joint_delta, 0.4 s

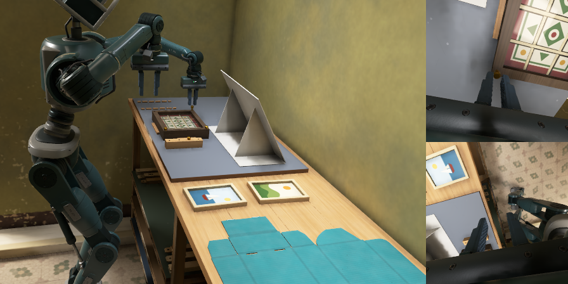R joints 140 75 -100 121 -56 115 -45, 290 -319 1187, -1 1 -100, -99 -14 0, 35. L joints 101 52 -108 92 -84 81 -41, 499 292 961, 1 0 -100, -98 -18 -1, 15. Torso joints 406. Base. Camera 277 -1673 1590, 16 91 -38, 99 -13 8

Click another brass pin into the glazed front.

L500500500500500500500485 B500500500
